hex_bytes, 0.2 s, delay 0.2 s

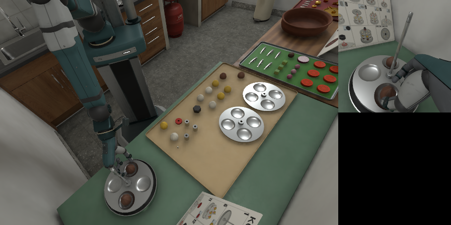R -253 630 235, 40 91 -13, -31 0 -95, 23, tips 16 20 124, 15 73 125, 6 43 72. Camera 705, -11 79 60, 99 14 0

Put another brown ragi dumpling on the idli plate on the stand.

9486CF7F68467DF724C1C8008008008008008008007FE810
